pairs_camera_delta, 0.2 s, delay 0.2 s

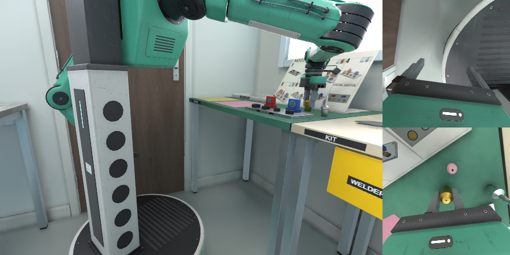R 533 -106 874, -1 97 25, 7 25 -97, 31. L -367 320 1093, 6 95 31, 58 22 -78, 110. Base. Camera 941, 1 -97 -24

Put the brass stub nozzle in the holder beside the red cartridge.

R: position x=-14 y=-29 z=-4 rotation rx=-0.1 ry=+0.0 rz=+0.0 grip=-11 | L: position x=+0 y=+0 z=+0 rotation rx=+0.0 ry=+0.0 rz=-0.1 | base forward=+0 left=+0 turn_left=+0.0
